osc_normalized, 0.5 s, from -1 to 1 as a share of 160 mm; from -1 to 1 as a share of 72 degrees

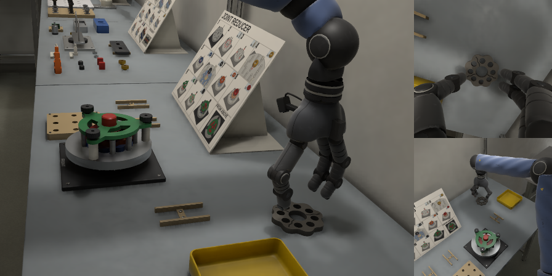R 695 -834 59, 1 1 -100, 100 0 1, 69, tips 0 -46 174, 15 45 176, -15 46 176. Base. Camera 141 -1259 450, 56 72 -41, 81 -58 8

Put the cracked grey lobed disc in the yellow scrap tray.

[0.003, -0.004, -0.047, 0.000, 0.000, 0.000, 0.09, 0.000, 0.000, 0.000, 0.000, 0.000, 0.000, 0.000, 0.000, 0.000, 0.000, 0.000, 0.000]
